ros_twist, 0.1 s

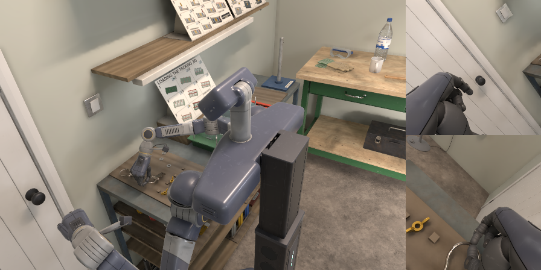R 536 9 48, 1 0 -100, -15 99 0, 0, tips 18 37 106, 19 52 107, 7 44 64, -10 41 57, -22 41 52. L 329 430 311, 46 -13 -88, -85 23 -48, 51, tips 15 -2 124, 14 -92 125, 6 -44 74, -10 -40 66, -21 -39 59. Base. Camera -347 681 1038, 50 -65 -57, -82 -57 -7

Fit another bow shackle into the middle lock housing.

right_twist: {linear: {x: 0.000, y: -0.003, z: 0.078}, angular: {x: 0.00, y: 0.00, z: 0.00}}
right_gripper: {position: 0.000}
right_thumb: {thumb_x: 0.000, thumb_y: 0.000, thumb_z: 0.000}
right_index: {index_x: 0.000, index_y: 0.000, index_z: 0.000}
right_middle: {middle_x: 0.000, middle_y: 0.000, middle_z: 0.000}
right_ring: {ring_x: 0.000, ring_y: 0.000, ring_z: 0.000}
right_little: {little_x: 0.000, little_y: 0.000, little_z: 0.000}
left_twist: {linear: {x: 0.000, y: 0.000, z: 0.000}, angular: {x: 0.00, y: 0.00, z: 0.00}}
left_gripper: {position: 0.051}
left_thumb: {thumb_x: 0.000, thumb_y: 0.000, thumb_z: 0.000}
left_index: {index_x: 0.000, index_y: 0.000, index_z: 0.000}
left_middle: {middle_x: 0.000, middle_y: 0.000, middle_z: 0.000}
left_ring: {ring_x: 0.000, ring_y: 0.000, ring_z: 0.000}
left_little: {little_x: 0.000, little_y: 0.000, little_z: 0.000}
cmd_vel: {linear: {x: 0.000, y: 0.000}, angular: {z: 0.00}}
